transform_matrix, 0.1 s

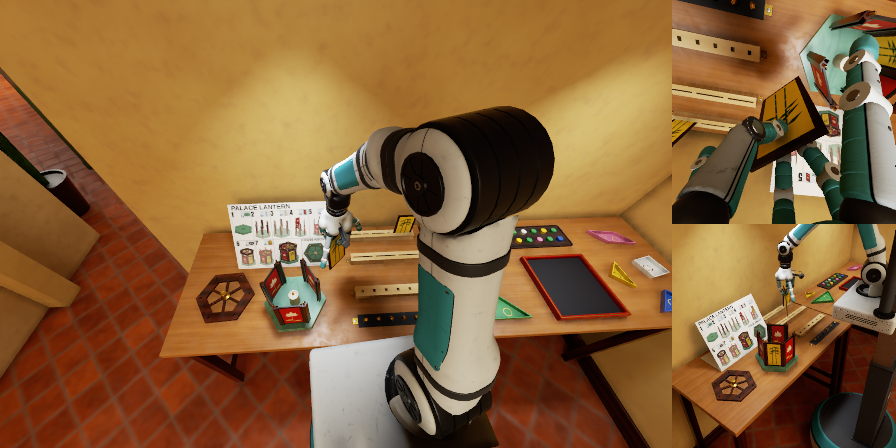R 498 115 1161, 3 1 -100, 74 68 3, 0, tips 0 -7 146, 97 -32 142, 6 7 147, -5 7 148, -89 -29 145. Base. Camera 19 178 1816, 64 -8 -76, -13 -99 0
matrix: -0.676 0.737 0.028 0.498 0.737 0.676 0.014 0.115 -0.009 0.030 -1.000 1.161; gripper: 0.000; thumb: 0.000 -0.007 0.146; index: 0.097 -0.032 0.142; middle: 0.006 0.007 0.147; ring: -0.005 0.007 0.148; little: -0.089 -0.029 0.145
base: 0.000 0.000 0.000

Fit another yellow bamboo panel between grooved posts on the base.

matrix: -0.755 0.655 0.026 0.462 0.656 0.754 0.025 0.151 -0.003 0.036 -0.999 1.177; gripper: 0.008; thumb: 0.000 0.015 0.129; index: 0.100 -0.033 0.140; middle: -0.005 -0.008 0.136; ring: 0.006 -0.009 0.135
